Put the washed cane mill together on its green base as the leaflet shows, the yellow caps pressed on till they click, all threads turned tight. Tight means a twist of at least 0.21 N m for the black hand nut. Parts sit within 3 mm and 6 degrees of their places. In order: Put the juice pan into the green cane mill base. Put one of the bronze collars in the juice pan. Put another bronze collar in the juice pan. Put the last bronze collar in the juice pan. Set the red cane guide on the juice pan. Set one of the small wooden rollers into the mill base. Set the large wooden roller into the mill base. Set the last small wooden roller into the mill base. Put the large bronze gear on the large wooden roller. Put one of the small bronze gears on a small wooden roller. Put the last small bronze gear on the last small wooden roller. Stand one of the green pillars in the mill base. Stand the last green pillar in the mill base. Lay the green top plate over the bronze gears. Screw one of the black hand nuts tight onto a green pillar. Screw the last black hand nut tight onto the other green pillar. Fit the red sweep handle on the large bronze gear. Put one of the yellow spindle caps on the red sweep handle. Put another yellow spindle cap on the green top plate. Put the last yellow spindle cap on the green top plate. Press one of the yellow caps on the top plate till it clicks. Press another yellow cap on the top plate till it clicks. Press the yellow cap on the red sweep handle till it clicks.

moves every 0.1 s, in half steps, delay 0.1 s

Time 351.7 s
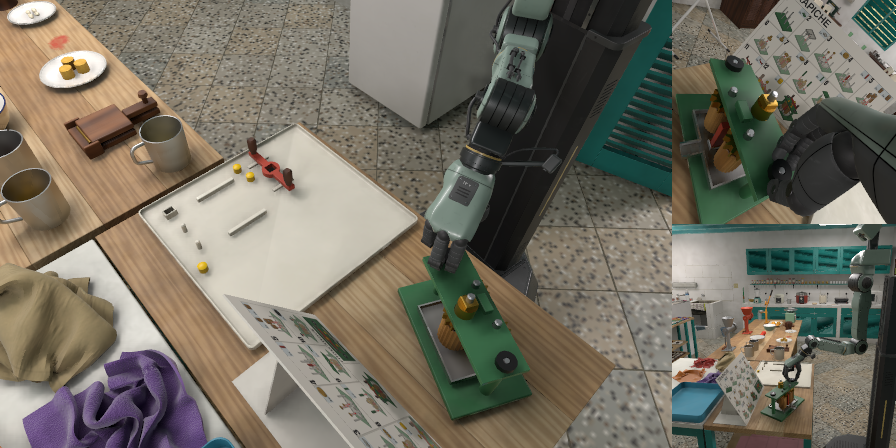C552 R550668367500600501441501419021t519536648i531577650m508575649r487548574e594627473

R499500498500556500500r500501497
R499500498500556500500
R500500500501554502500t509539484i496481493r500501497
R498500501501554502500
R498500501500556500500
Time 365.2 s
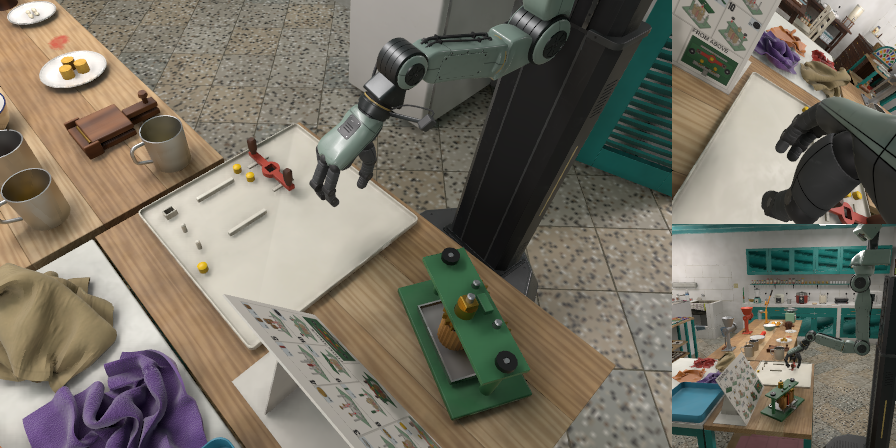C552 R503674412500600500416500446052t520521648i531592650m508592650r487548580e601627473

R433518565501476502500
R426520570501472502500
R420524576502468499500
R413524583502468499500
R411524587501468502500
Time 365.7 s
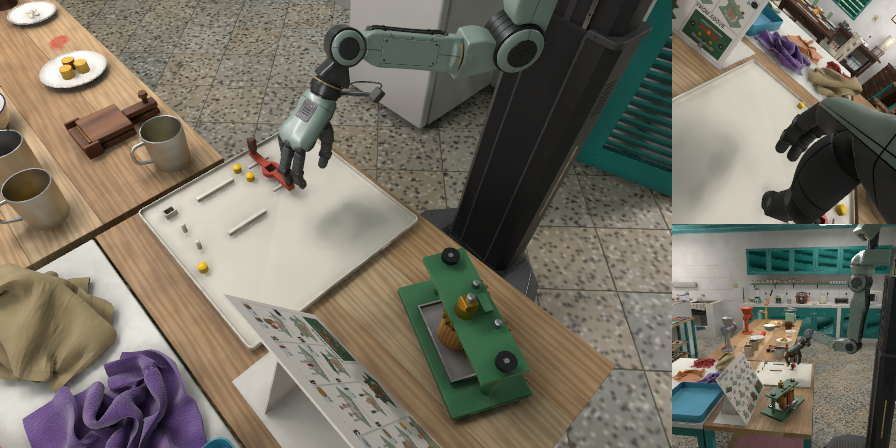C552 R484679431500600499433500426052t520521648i531592650m508592650r487548580e585627468

R418524579501468502500
R429524570503472501500
R445526555503478501500
R469532530501488502500
R490530511
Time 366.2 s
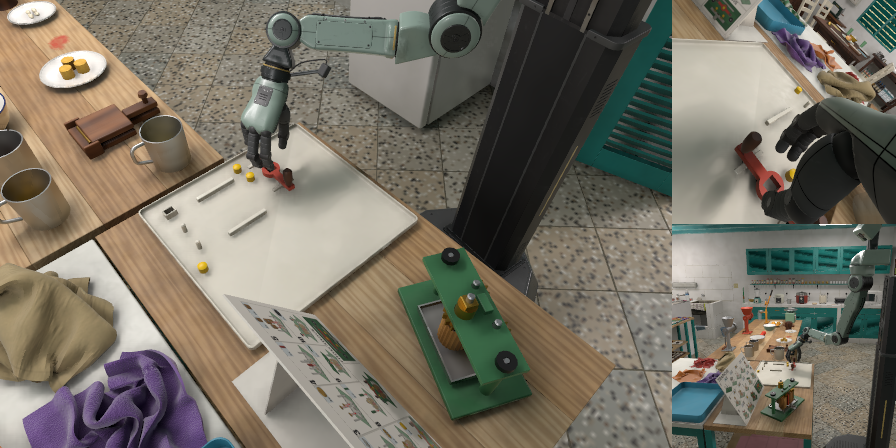C552 R463687451500600499456500410052t520521648i531592650m508592650r487548580e557620472

R500516500
hold
R500500500502500499500
hold
hold
